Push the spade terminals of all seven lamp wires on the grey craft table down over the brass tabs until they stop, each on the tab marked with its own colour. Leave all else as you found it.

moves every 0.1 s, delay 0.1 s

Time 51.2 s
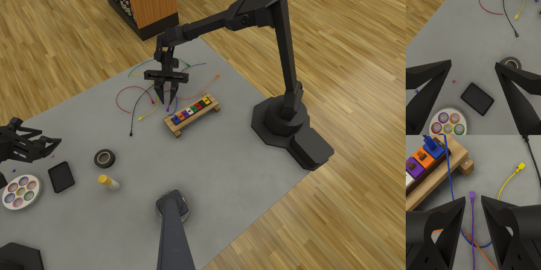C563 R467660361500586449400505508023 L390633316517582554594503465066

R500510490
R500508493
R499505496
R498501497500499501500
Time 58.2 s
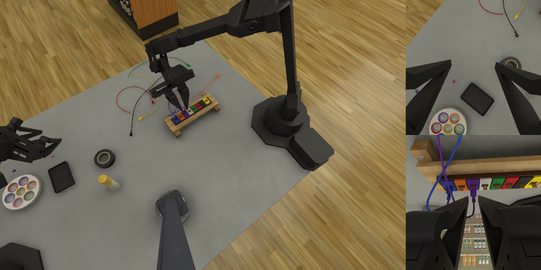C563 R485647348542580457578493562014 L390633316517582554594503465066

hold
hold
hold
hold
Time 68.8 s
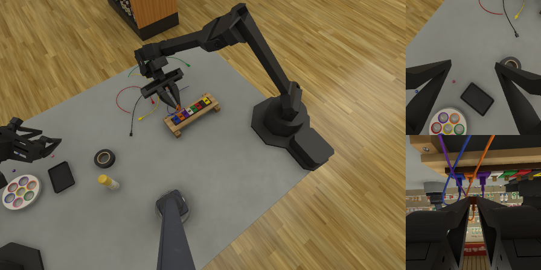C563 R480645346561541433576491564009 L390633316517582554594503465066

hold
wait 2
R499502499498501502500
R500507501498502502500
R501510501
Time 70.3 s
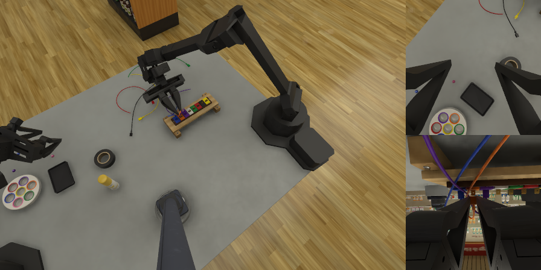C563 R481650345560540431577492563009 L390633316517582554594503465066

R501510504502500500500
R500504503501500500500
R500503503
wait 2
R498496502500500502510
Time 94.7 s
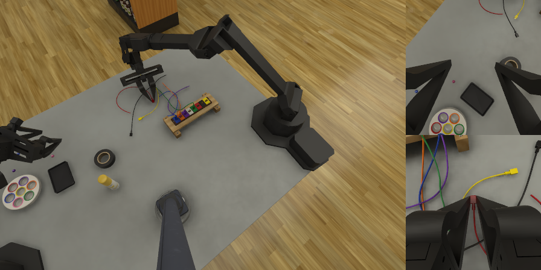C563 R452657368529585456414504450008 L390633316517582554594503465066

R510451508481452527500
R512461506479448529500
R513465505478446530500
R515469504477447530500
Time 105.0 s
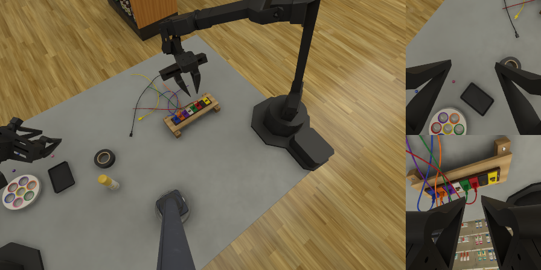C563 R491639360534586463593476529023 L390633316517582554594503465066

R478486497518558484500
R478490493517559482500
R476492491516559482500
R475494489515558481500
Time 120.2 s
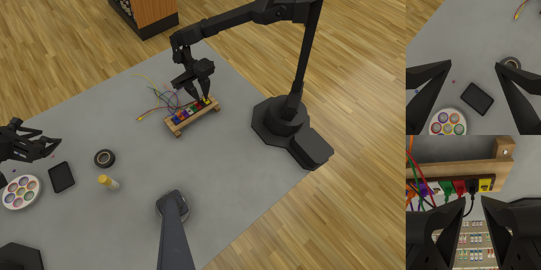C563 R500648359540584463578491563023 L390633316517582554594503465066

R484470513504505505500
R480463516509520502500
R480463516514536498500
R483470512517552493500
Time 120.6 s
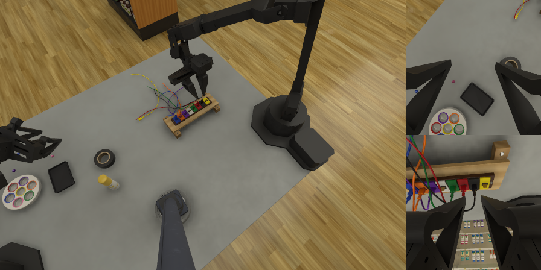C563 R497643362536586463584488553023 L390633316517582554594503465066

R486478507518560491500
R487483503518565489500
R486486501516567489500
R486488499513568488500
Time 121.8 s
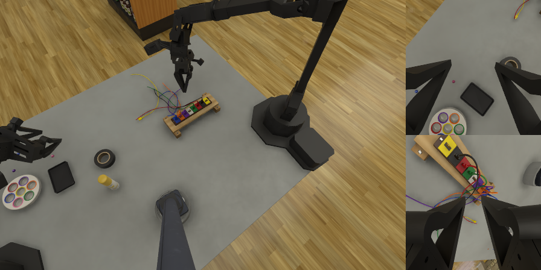C563 R483638360499592460487460409023 L390633316517582554594503465066

R468501488493566486500
R464501488490566487500
R460501489487566487500
R458502489485566488500
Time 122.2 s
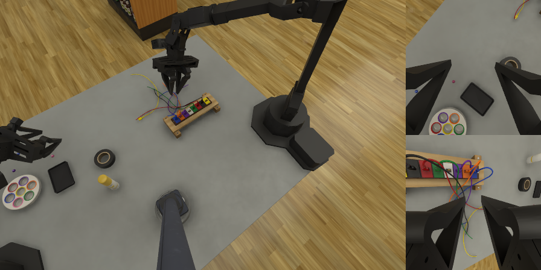C563 R474639358484591461423464448023 L390633316517582554594503465066

R456504489483565488500
R451506489481565488500
R449510488480564488500
R446518487481556490500
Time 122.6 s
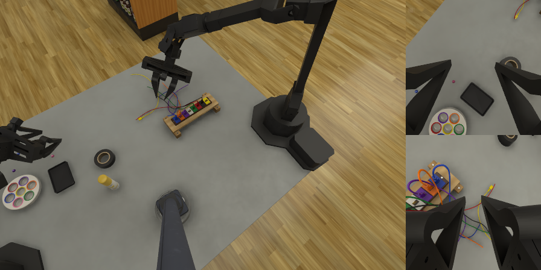C563 R462642355471588462405478522023 L390633316517582554594503465066

R447525486484546493500
R455528486490529496500
R466526488
R478516492
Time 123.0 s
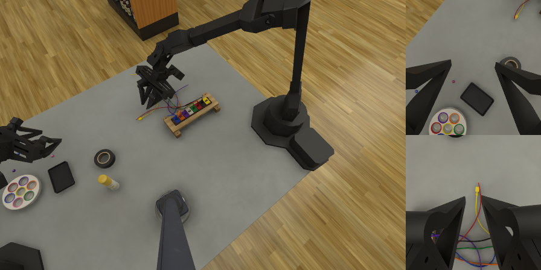C563 R447653351461585466432499573023 L390633316517582554594503465066

hold
hold
R491492499
R492492498
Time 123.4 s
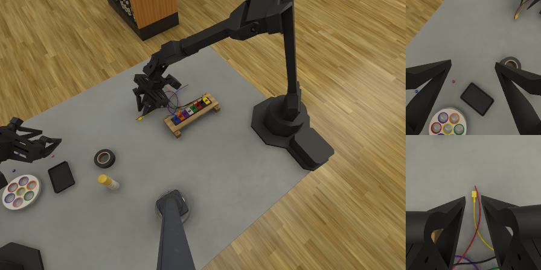C563 R445658349461586466434500575023 L390633316517582554594503465066

R497498497500501502500
R502505495
R505509493500502501500
R505511493500502501500
R502508494
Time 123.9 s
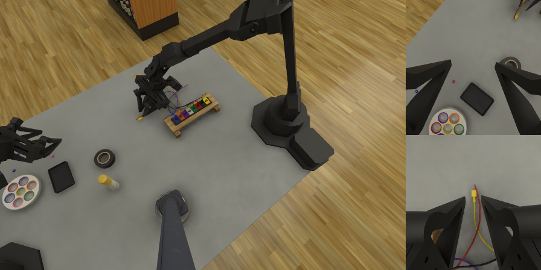C563 R446661349460585467436500576023 L390633316517582554594503465066

R500506495
hold
R498500497
hold
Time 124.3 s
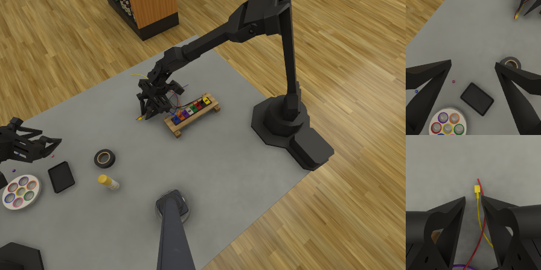C563 R446663348460585467437500577023 L390633316517582554594503465066

hold
R492493503500501502505
R487491508
R483490509501501502500
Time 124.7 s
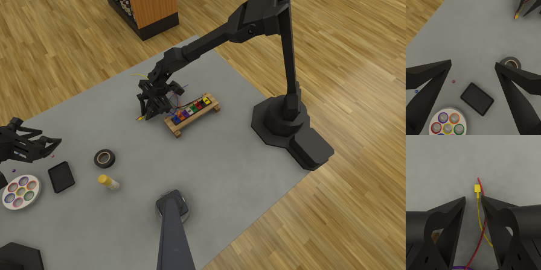C563 R446664348460585467437500577024 L390633316517582554594503465066

R480490508
R482491502
R484492496
R490494491500500502500
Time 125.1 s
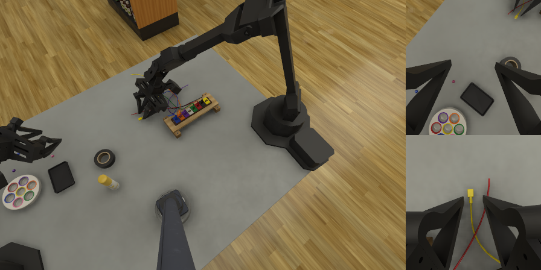C563 R443664350460586468437499578028 L390633316517582554594503465066

R494496488500499501500
R496496489
hold
hold
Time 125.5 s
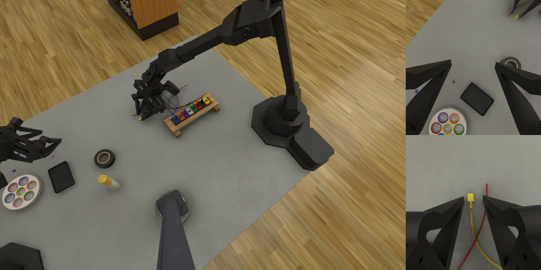C563 R442664349460586468438500578028 L390633316517582554594503465066

R494487493500500503500
R492480494500500505500
R493482493
R495486493500499504500
R498492495500499503500
R499497497500499502500
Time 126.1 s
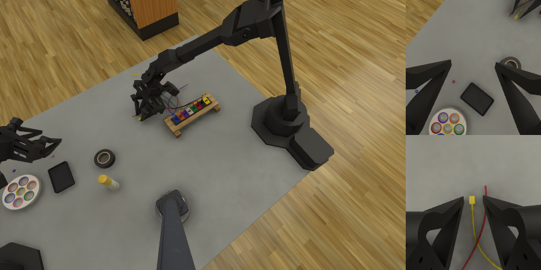C563 R442664347459585468438500578028 L390633316517582554594503465066

R499498497
hold
hold
R499498497500499501472
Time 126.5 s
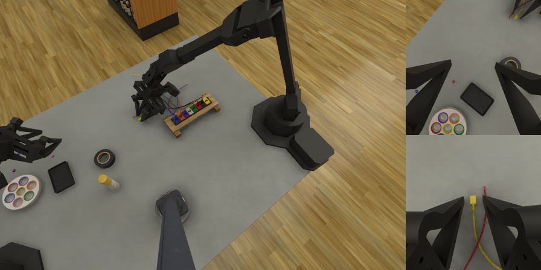C563 R442664347459585467438500578028 L390633316517582554594503465066

hold
R499498497
hold
hold
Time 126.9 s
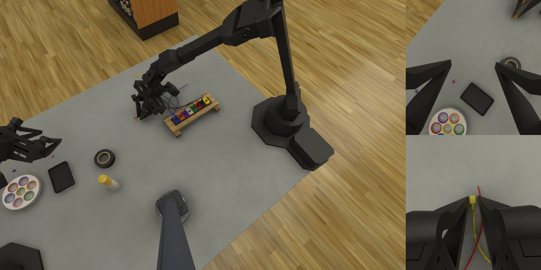C563 R442664348458585468438499578009 L390633316517582554594503465066

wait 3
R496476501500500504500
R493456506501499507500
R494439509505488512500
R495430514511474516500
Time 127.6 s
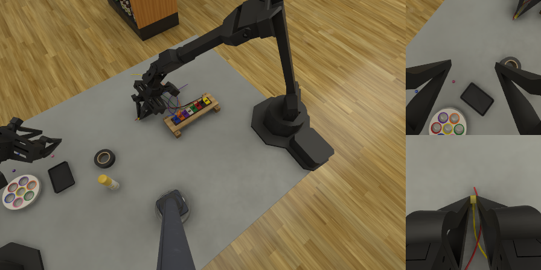C563 R442663347459585467437500578008 L390633316517582554594503465066

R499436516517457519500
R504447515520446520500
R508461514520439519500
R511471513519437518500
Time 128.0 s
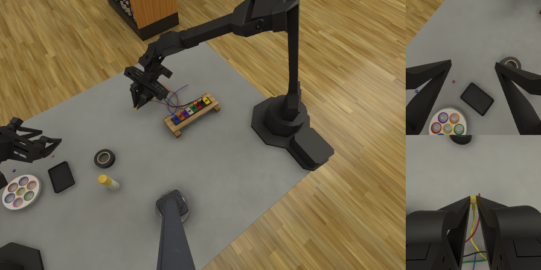C563 R444648350462584461410477538008 L390633316517582554594503465066

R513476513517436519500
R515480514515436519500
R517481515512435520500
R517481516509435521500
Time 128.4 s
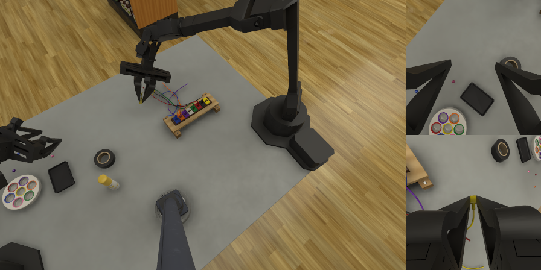C563 R448643353475586455412460473008 L390633316517582554594503465066

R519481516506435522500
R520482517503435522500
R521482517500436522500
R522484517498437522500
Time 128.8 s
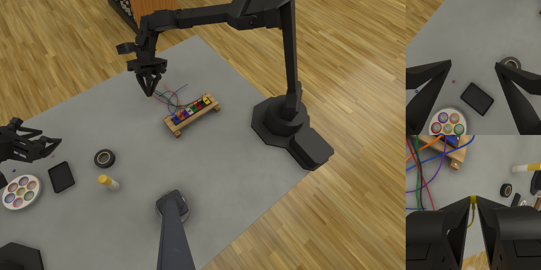C563 R456639357494586448474449418008 L390633316517582554594503465066

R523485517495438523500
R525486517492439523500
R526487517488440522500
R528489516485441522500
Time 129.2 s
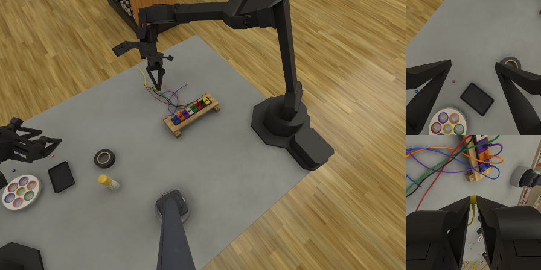C563 R464637361512583445545446429008 L390633316517582554594503465066

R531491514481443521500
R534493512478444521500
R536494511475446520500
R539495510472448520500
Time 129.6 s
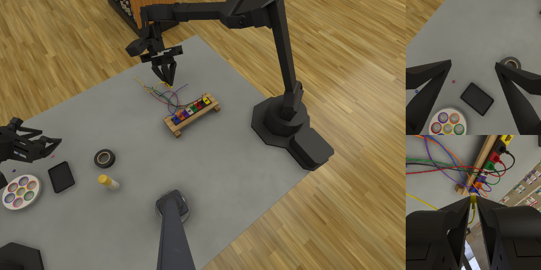C563 R475636365531575442587453486008 L390633316517582554594503465066

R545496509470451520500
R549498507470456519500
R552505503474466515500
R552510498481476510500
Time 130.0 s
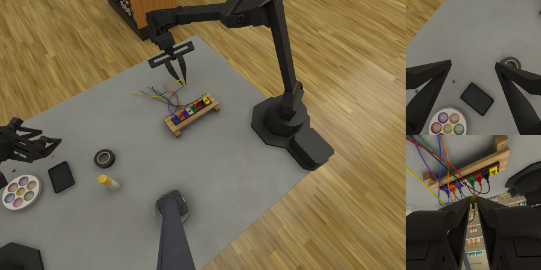C563 R486637367547565441587475542008 L390633316517582554594503465066

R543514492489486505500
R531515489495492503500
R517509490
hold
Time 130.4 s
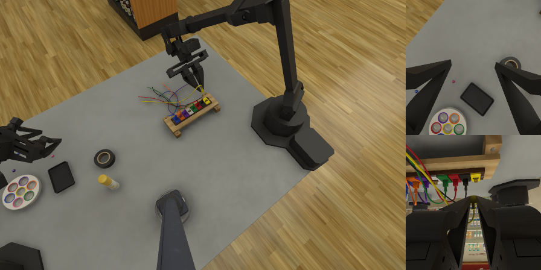C563 R501644364556557440577490563008 L390633316517582554594503465066

hold
hold
R500496499501500505500
R500500500501500506500
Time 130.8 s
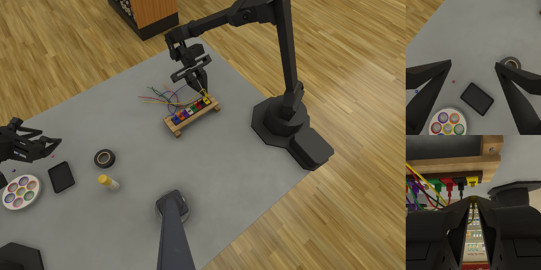C563 R503645363557557440577490564008 L390633316517582554594503465066

R501505500500500505500
R501506500500500503500
R501504501
hold
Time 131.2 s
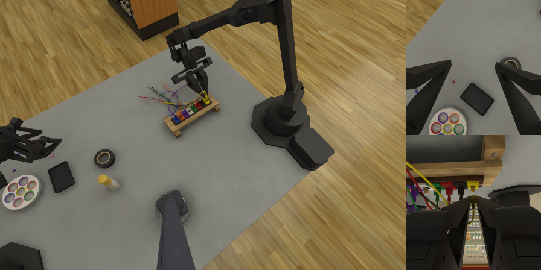C563 R503648363555559441577493564008 L390633316517582554594503465066

hold
hold
R500500501
R500503502
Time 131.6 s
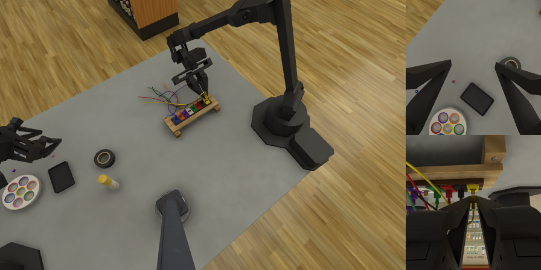C563 R503648363555559441577493564008 L390633316517582554594503465066

R501508503500500500500
R502511505501499500500
R502509504
R501506503501499500500
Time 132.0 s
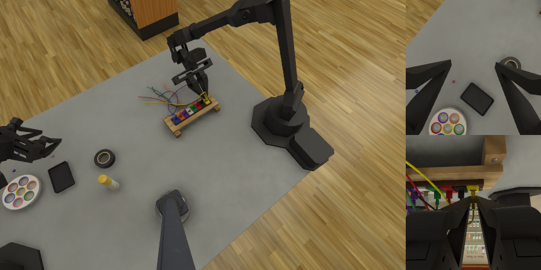C563 R503649363555558440577493564009 L390633316517582554594503465066

R501505503501500500500
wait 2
R499499498500499501500
R499495495
R499494492499498501500
hold
R497495499501499502500
R496497509503502504500
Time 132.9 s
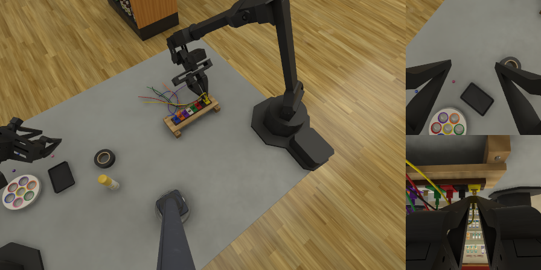C563 R503649362556558440576494565008 L390633316517582554594503465066

R497501511504502503500
R499504509503501502500
R498500504
R497497503501500502500
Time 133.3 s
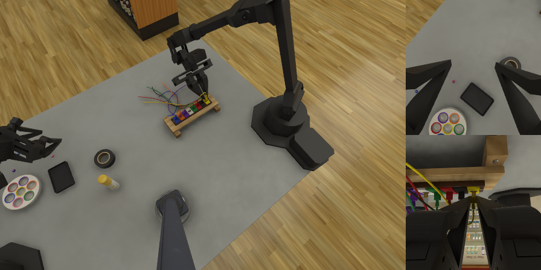C563 R503649363555559441576493564008 L390633316517582554594503465066

R497495503
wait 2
R497495502501500502510
R498493500502500503506
R499491499507500506500
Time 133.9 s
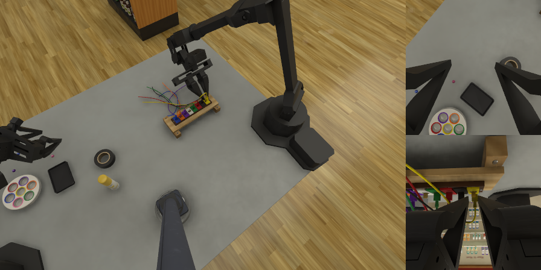C563 R503649363555559441576493564018 L390633316517582554594503465066

R500488498513500511500
R500486497517500514500
R499486497519499516500
R499489497519499516500
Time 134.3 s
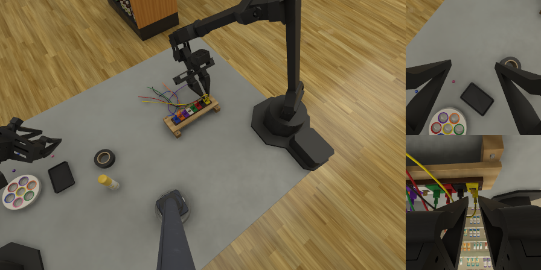C563 R504648362548572450577492563014 L390633316517582554594503465066

R499490498519499515500
R499491498514499512500
R499491499
R499492499504500504500
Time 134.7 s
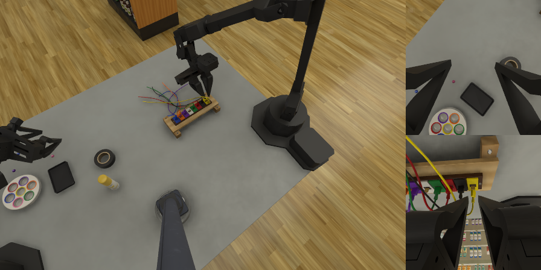C563 R504647362540584462578491562014 L390633316517582554594503465066

hold
hold
hold
hold
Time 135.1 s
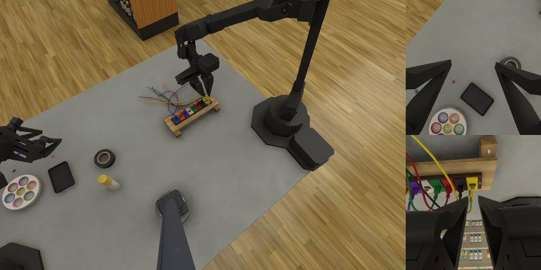C563 R504646362539584463578491562014 L390633316517582554594503465066

hold
R496490503501504503504
R495486506501508503500
R498485508501511503500
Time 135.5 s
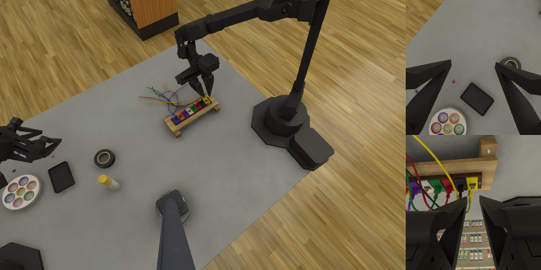C563 R504646362539584463579491561018 L390633316517582554594503465066

R501485510501512503500
R502486510
R503487509
hold
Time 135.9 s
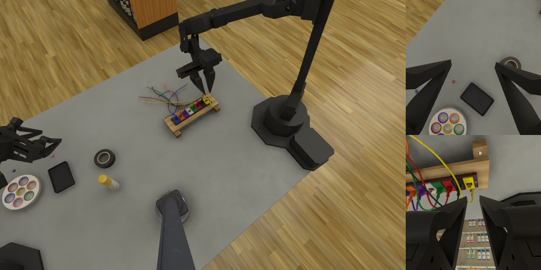C563 R505644365534585459585491553018 L390633316517582554594503465066

R501491504
hold
hold
R502495501499509503496
R505497499496519503500
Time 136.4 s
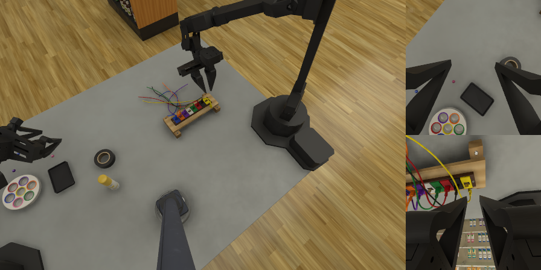C563 R505643365534584458585491552018 L390633316517582554594503465066

R508500498493533503500
R508501497490543502500
R507502494488552501500
R506502492487557500500
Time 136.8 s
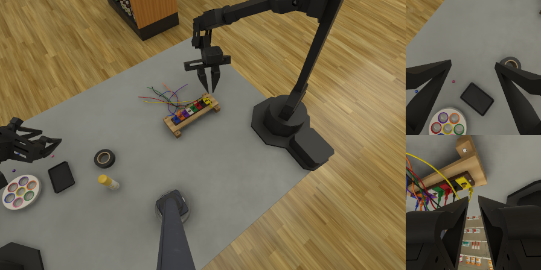C563 R508645364517580443597495522014 L390633316517582554594503465066

R504502490487557499500
R502502490488553498500
R500503489489544498500
R499503490492535498500
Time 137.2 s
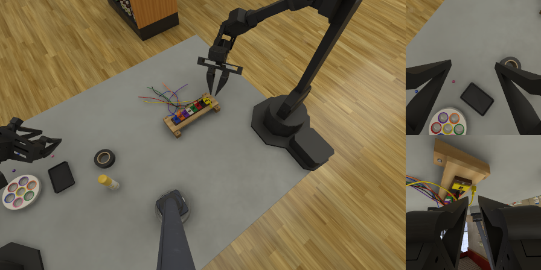C563 R510647361482571432593490465014 L390633316517582554594503465066

R499501493495523499500
hold
hold
hold
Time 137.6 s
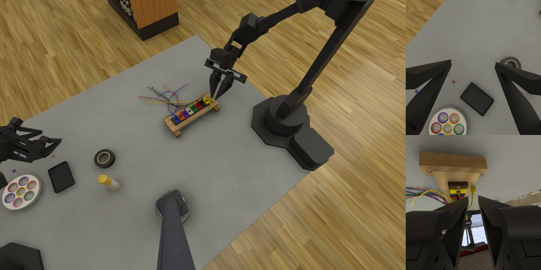C563 R510648358468568434582485444014 L390633316517582554594503465066

R497499496501503503500
R495502492501504505500
R494504490501505506500
R493505489501506506500
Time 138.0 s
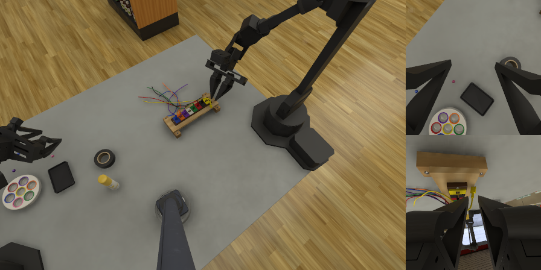C563 R509650357463567435580487441014 L390633316517582554594503465066

R494505491500504504500
R496504493
R497503495500501501500
hold
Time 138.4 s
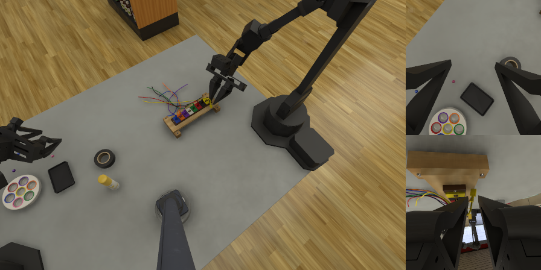C563 R508651355459566437578489438014 L390633316517582554594503465066

hold
hold
R496499499500498500500
R494500498500497500500
R494501496500496500500
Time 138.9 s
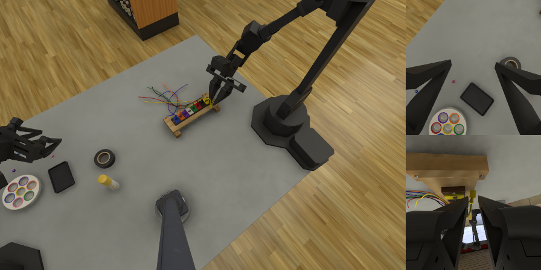C563 R508652354460566437578488438014 L390633316517582554594503465066

R495501496
R496501497
hold
hold
